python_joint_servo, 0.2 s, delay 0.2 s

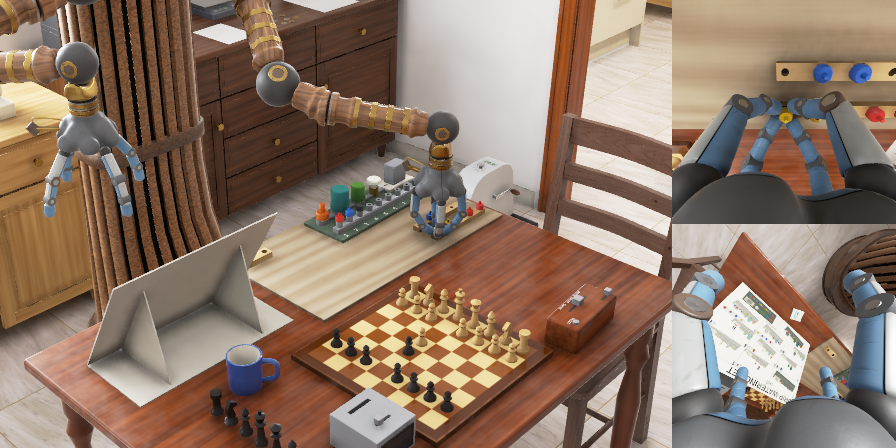R joints 96 78 -90 129 81 -97 -58, 451 -498 1089, 0 0 -100, 0 100 0, 195, tips 0 -110 179, 109 0 179, 0 109 179, -109 0 179. L joints -34 53 85 71 -53 -82 -83, 745 289 786, 0 0 -100, -70 71 0, 18, tips 0 21 177, 17 0 176, 0 -17 177, -21 -3 176. Torso joints 443. Base. Camera 2088 -1454 2042, -61 62 -49, 72 70 -1
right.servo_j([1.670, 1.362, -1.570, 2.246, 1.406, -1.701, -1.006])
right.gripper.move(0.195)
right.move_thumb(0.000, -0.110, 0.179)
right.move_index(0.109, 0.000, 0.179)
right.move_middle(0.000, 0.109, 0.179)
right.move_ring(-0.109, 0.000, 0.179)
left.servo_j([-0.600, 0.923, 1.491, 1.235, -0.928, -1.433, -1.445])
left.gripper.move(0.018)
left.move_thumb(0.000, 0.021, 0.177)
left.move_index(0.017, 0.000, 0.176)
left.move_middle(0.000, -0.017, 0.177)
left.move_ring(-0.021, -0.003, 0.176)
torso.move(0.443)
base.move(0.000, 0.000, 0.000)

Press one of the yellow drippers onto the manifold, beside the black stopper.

right.servo_j([1.672, 1.362, -1.569, 2.247, 1.407, -1.701, -1.007])
left.servo_j([-0.632, 0.952, 1.499, 1.315, -0.952, -1.483, -1.461])
left.gripper.move(0.001)
left.move_thumb(0.000, 0.010, 0.171)
left.move_index(0.000, 0.000, 0.166)
left.move_middle(0.000, 0.000, 0.167)
left.move_ring(-0.005, 0.000, 0.167)
